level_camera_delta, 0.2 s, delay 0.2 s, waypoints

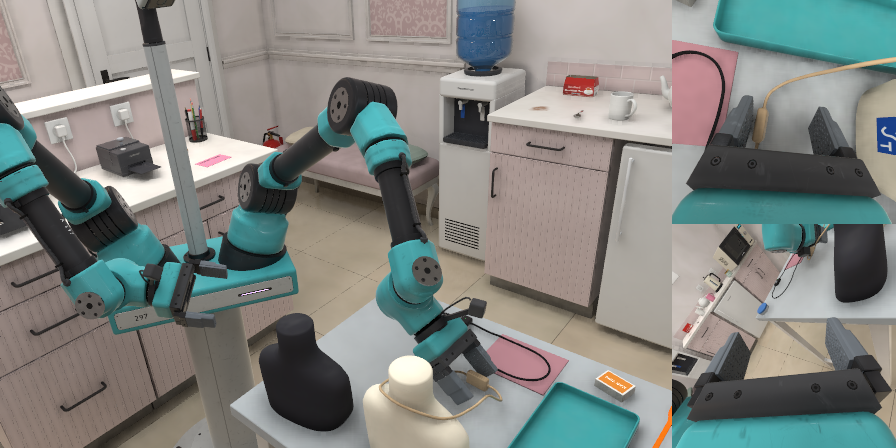R -274 555 868, 98 19 -4, -13 47 -87, 94. L 182 656 706, 56 64 -53, -68 0 -73, 70. Camera 688, -3 44 90, 100 8 0

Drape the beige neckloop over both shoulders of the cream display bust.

R500500500 L488416517499500500503
